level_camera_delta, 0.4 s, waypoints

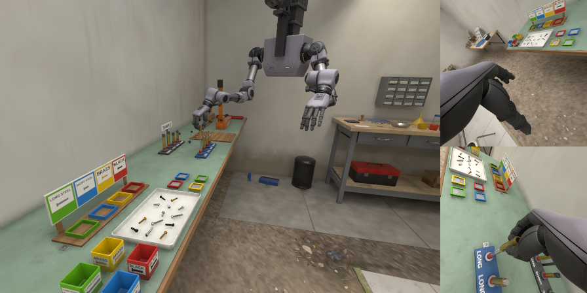R -112 288 1249, 0 100 0, -79 0 -62, 11, tips 15 34 124, 22 60 125, 5 60 125, -12 43 56, -28 40 51. L 393 181 889, 0 100 0, 67 0 75, 96, tips 15 12 123, 26 -105 124, 5 -106 125, -16 -106 122, -40 -102 103. Base. Camera 464, 1 31 95, 100 -2 0

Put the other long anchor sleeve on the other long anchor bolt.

R502531501503500501489t501509497i500495498m500496499r500499501l500499501 B500500500
